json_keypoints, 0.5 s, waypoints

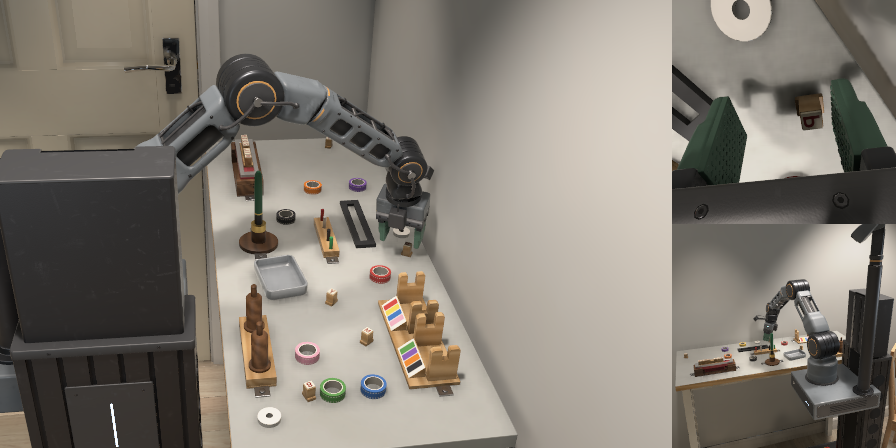R 188 -537 889, 18 -10 -98, -48 -88 0, 60. Base. Camera -1121 -161 1729, 84 -15 -52, -15 -99 5
{"arm": {"points": [167.0, -525.3, 1006.2, 207.3, -501.8, 888.7, 169.1, -571.7, 888.6]}, "base": [0.0, 0.0, 0.000]}

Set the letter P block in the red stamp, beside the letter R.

{"arm": {"points": [170.9, -527.1, 993.2, 201.7, -521.3, 875.7, 182.7, -556.1, 875.7]}}
